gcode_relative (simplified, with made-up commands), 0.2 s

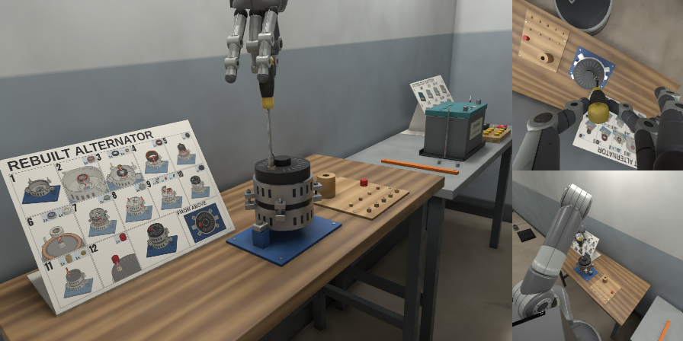R 577 -309 379, 0 1 -100, 69 73 0, 25, tips 0 -24 175, 30 104 172, 0 24 178, -30 106 171. Base. Camera 900 428 433, -34 -88 -31, -92 38 -7

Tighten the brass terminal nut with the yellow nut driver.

G91 G1 X0.1 Y-0.9 Z0.0 A-0.4 B0.2 C-17.6 S9.9
M100 (index) 0.0 -1.9 1.2
M100 (ring) 0.0 -4.5 1.9
